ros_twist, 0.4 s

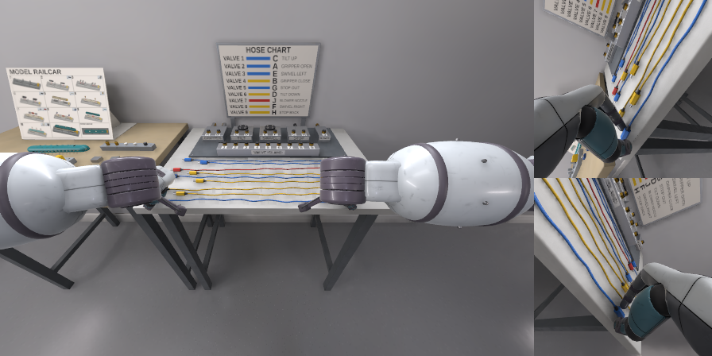R 632 -257 868, 4 -58 -82, 100 -4 8, 9, tips 22 37 153, 23 79 155, 9 55 93. L 631 350 869, 7 57 -82, -100 4 -6, 9, tips 21 -38 153, 23 -79 155, 9 -54 93. Base. Head 0 40. Camera 252 0 1272, 77 0 -64, 0 -100 0

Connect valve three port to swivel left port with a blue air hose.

right_twist: {linear: {x: 0.001, y: 0.000, z: 0.012}, angular: {x: 0.00, y: 0.00, z: 0.00}}
right_gripper: {position: 0.002}
right_thumb: {thumb_x: 0.000, thumb_y: 0.013, thumb_z: 0.000}
right_index: {index_x: 0.002, index_y: -0.010, index_z: 0.000}
right_middle: {middle_x: 0.000, middle_y: 0.000, middle_z: 0.000}
left_twist: {linear: {x: 0.002, y: -0.001, z: 0.009}, angular: {x: 0.00, y: 0.00, z: 0.00}}
left_gripper: {position: 0.000}
left_thumb: {thumb_x: 0.000, thumb_y: -0.013, thumb_z: 0.000}
left_index: {index_x: 0.002, index_y: 0.019, index_z: -0.001}
left_middle: {middle_x: 0.000, middle_y: 0.000, middle_z: 0.000}
cmd_vel: {linear: {x: 0.000, y: 0.000}, angular: {z: 0.000}}
head: {pan: 0.00, tilt: 0.00}
